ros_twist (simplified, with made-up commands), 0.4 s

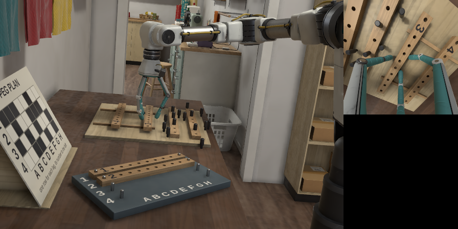R 573 -423 35, 0 0 -100, 100 7 0, 54, tips 0 -33 200, 29 16 199, -29 17 200. Base. Camera 471 1026 453, 1 -96 -27, -100 -3 9

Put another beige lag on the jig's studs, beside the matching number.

twist: {linear: {x: -0.001, y: -0.002, z: -0.002}, angular: {x: 0.00, y: 0.00, z: 0.00}}
gripper: {position: 0.044}
thumb: {thumb_x: 0.000, thumb_y: 0.013, thumb_z: 0.000}
index: {index_x: -0.010, index_y: -0.005, index_z: 0.000}
middle: {middle_x: 0.012, middle_y: -0.007, middle_z: 0.000}
cmd_vel: {linear: {x: 0.000, y: 0.000}, angular: {z: 0.000}}
